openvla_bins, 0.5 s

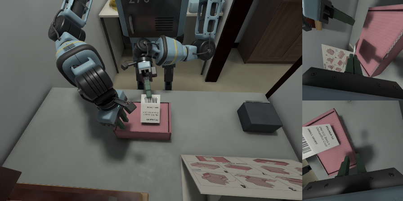R -100 82 531, 21 62 75, -24 78 -58, 20. L -8 -22 584, 14 97 -21, 6 21 98, 0. Base. Camera 1390, -4 -60 -80

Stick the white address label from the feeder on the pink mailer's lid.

122 135 122 127 109 104 46 88 133 128 113 128 128 0 128 128 128
